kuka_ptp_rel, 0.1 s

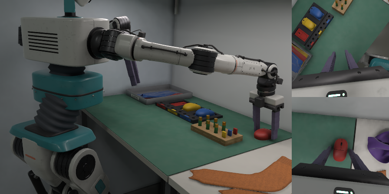R joints 68 74 -76 49 90 -71 3, 438 -704 22, 13 -8 -99, -48 -87 1, 77. L joints 83 -9 -74 104 77 -97 39, 286 -164 177, 8 -25 -97, -94 -34 1, 39. Torso joints 340. Base. Camera -759 -920 474, 80 53 -27, 56 -83 2

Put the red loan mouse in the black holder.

R: GRIP(72.8)
